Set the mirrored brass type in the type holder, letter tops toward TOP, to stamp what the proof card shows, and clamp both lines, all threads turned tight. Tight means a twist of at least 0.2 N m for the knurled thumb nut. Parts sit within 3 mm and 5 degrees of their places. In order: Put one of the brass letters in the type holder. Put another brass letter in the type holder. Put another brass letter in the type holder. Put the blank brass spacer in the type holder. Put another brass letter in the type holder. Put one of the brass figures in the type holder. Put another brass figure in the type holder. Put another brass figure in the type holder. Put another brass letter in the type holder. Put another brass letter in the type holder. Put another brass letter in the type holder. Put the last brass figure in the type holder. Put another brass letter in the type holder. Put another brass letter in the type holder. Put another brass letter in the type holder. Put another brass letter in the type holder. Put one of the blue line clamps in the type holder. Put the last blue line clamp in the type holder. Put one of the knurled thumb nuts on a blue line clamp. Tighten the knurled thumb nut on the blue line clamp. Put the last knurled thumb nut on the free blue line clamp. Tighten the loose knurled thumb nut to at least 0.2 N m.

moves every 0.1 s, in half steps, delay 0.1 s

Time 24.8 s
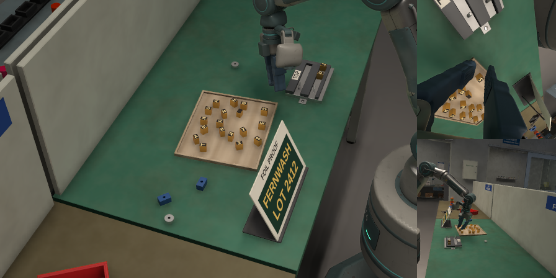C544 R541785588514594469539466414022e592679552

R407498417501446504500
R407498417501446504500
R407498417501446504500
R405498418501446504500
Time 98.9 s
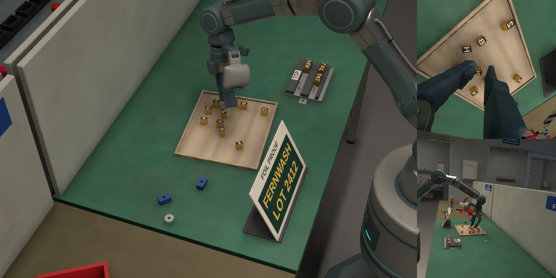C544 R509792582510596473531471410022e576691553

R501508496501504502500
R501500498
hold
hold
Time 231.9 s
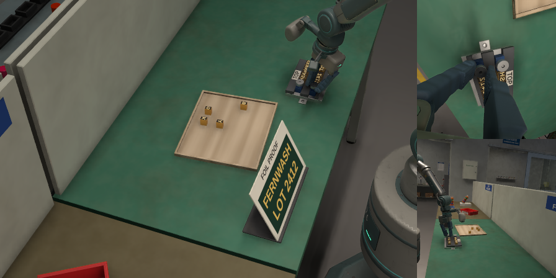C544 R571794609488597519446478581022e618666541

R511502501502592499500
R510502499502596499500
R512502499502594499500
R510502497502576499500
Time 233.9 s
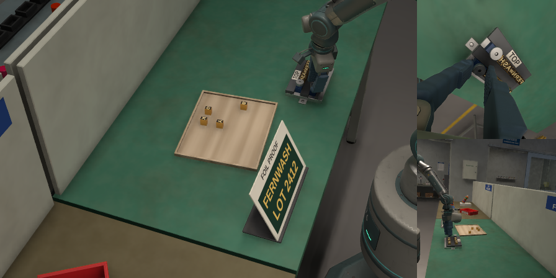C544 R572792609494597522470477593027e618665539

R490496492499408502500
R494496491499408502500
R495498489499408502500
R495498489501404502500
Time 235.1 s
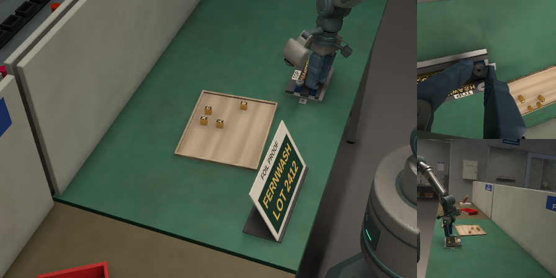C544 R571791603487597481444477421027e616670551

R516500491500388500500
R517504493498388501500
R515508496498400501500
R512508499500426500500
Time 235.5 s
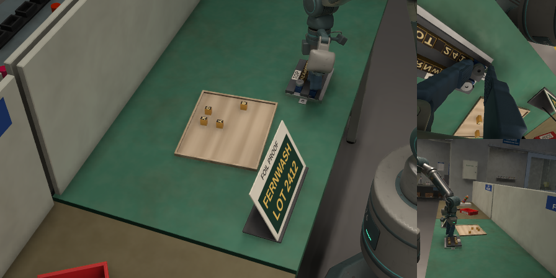C544 R574793602504597477516476404027e612672554

R508506498500456500488
R505502497500482500500
R501500498500496500500
hold
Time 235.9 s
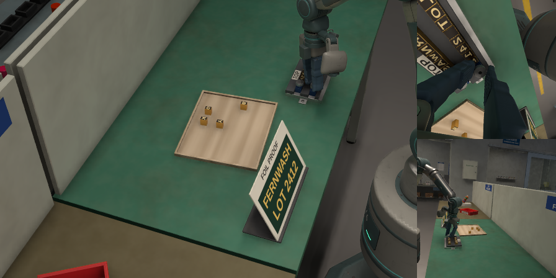C544 R574794603509597478536476410023e610673555

hold
hold
R502498493500508500500
R499498496500524500490
R495498497500550500500
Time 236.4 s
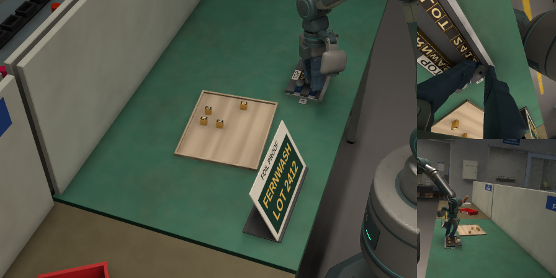C544 R574794603508597478533477408023e611673555

R491498498500580500500
R489498499500602500500
R488498501500610500500
R488498503499610498500
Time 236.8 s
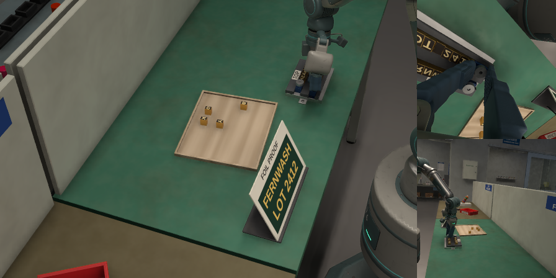C544 R572794602494597477475476406023e614671554

R491498506501610498500
R492498508502610499500
R494498510502610499500
R496498509499610498500
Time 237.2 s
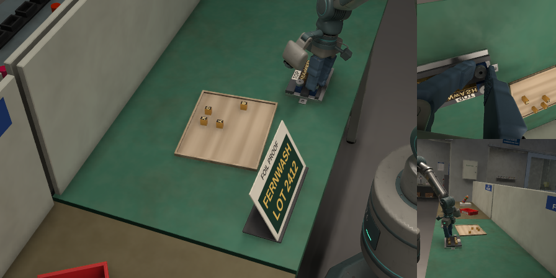C544 R570794604480597488415477452023e618668549

R499500511499610498500
R501500510502608499500
R505500509502602499500
R506500509499596498500
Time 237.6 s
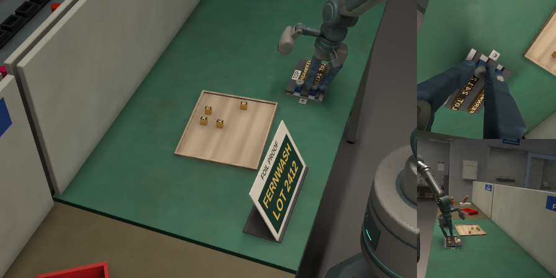C544 R570794607478597506406477526023e620666543

R508500506499592498500
R508500506500590500500
R509500504500590500500
R511500503500588500500
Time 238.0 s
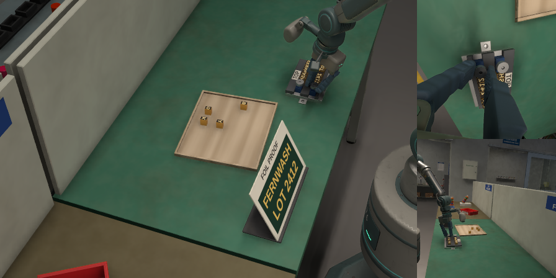C544 R571794608486597518442477578023e619666541

R511500501501588498500
R512500499501592498500
R512500499499596498500
R512500497500582500500
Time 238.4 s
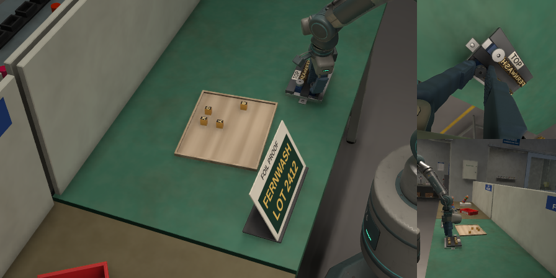C544 R573794609501597523502477597023e615666541

R508500498502560499500
R505500497502534499500
hold
hold
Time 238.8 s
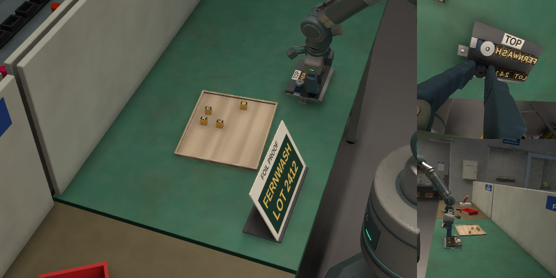C544 R574794609509597521538477590022e614667542

R502500499499500498510
R502500499499500498505
hold
hold
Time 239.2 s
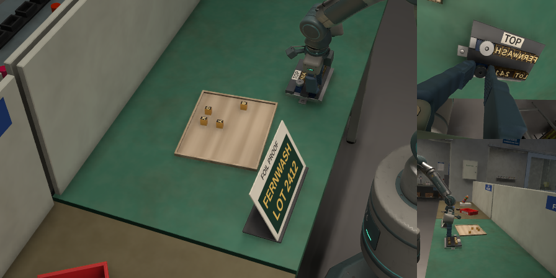C544 R574794609509597521538477590028e613667542

R501498498500498500500
R501494498500486500500
R500488500500470500500
R496486501500442500500
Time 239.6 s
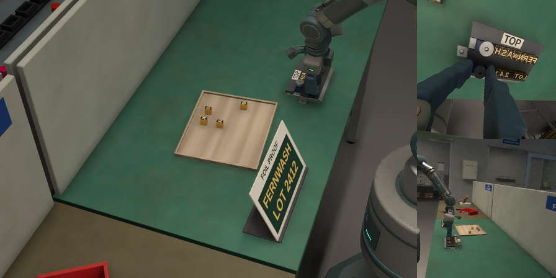C544 R574793609507597522529477593028e614667542

R492486502500416500500
R489490499498404501500
R491494496499404502500
R490496494499406502500
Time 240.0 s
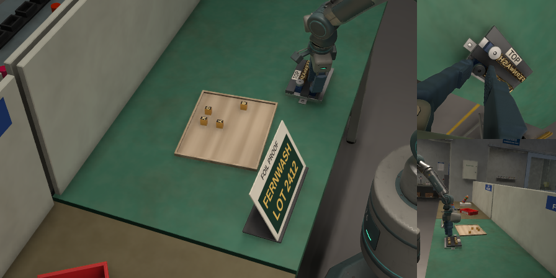C544 R572792609495597522476478595028e618665540

R492496492501408502500
R492498492501408502500
R495498489501408502500
R495498489499404502500
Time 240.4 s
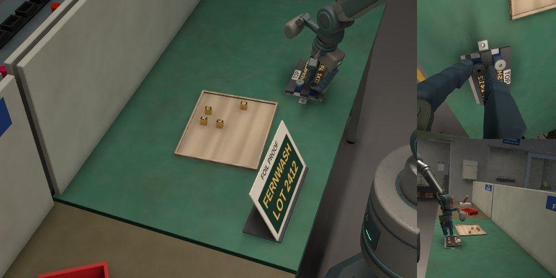C544 R570792608482597514423477560028e620665541

R496496486499400502500
R498496486499394502500
R502498483501390502500
R504498484501388502500
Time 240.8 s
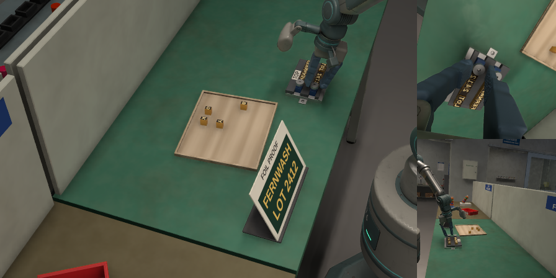C544 R569792605477597498403477494028e620667546

R508498485498388501500
R511498487498388501500
R511498489501388502500
R514498490501388502500
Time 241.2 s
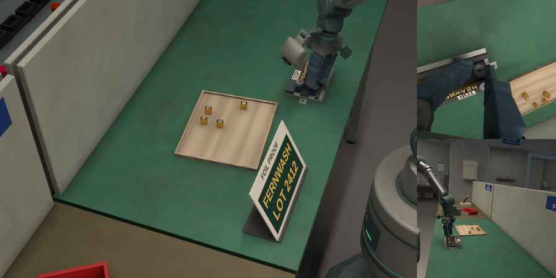C544 R571792603485597482437477426028e616670551

R516500491500388500500
R517504493500388500500
R514506496498402501500
R510506497498430501500
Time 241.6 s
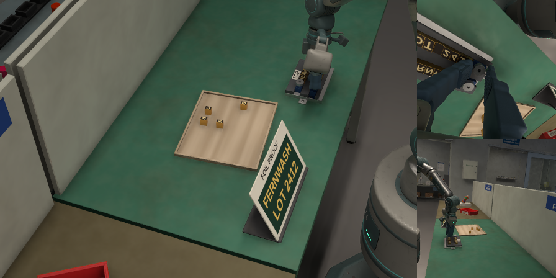C544 R573793602502597477510477403028e612672554

R508506498500458500488
hold
hold
hold
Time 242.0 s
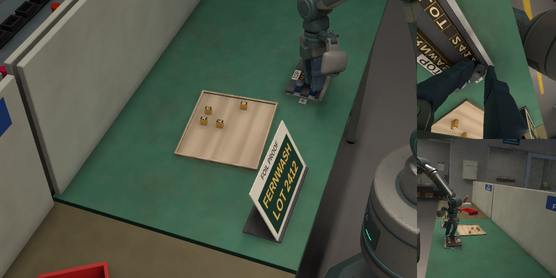C544 R574794603508597478536477409023e611673555

hold
hold
R502498493499510498490
R499500496499526498500
R495500497500552500500
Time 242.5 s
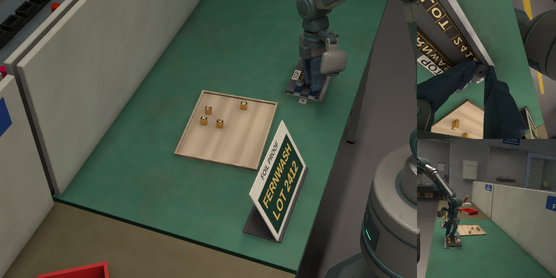C544 R574794603507597478529477407022e611673555

R493500498500582500500
R489500499500604500500
R490500501500612500500
R490500503499612498500
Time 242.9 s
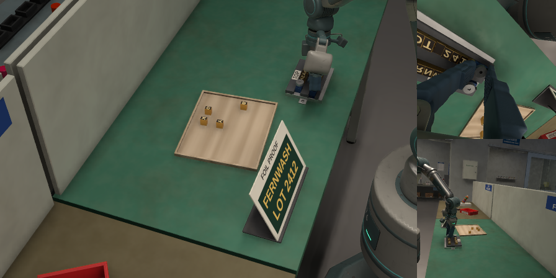C544 R572794603492597478465476409022e614671554

R491500505499612498500
R491500506501612498500
R494500508501612498500
R496500509502612499500
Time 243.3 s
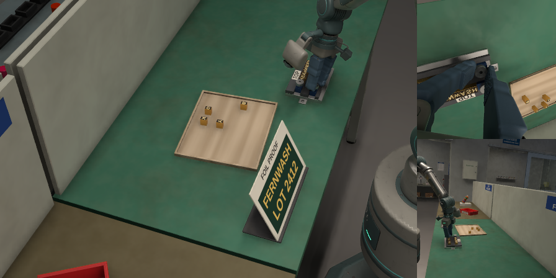C544 R570794604480597488415477452022e618668549

R499500511500614500500
R501500510500610500500
R505500509499604498500
R504500507499598498500
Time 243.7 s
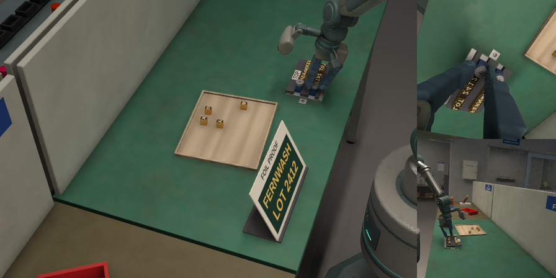C544 R570794607478597506406477526022e620666543

R506500507502594499500
R508500506502592499500
R509500504500592500500
R509500504500590500500
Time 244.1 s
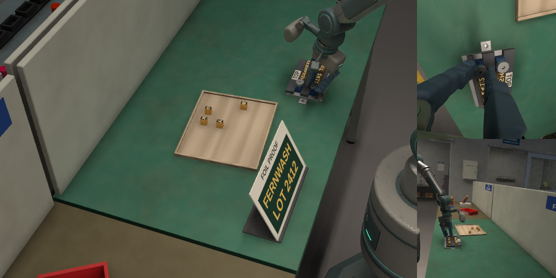C544 R571794608487597519442478579022e619666541

R511500501500590500500
R510500499502596499500
R512500499502598499500
R510500497502582499500
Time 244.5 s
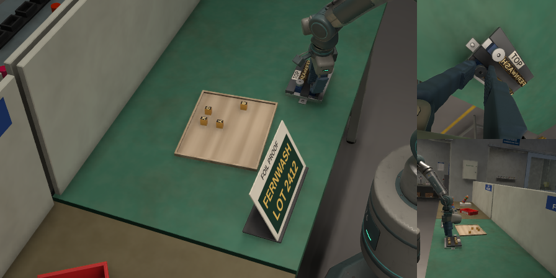C544 R573794609502597523503477597022e615666541

R508500498502558499500
R504500499502532499500
hold
R502500499501504502500
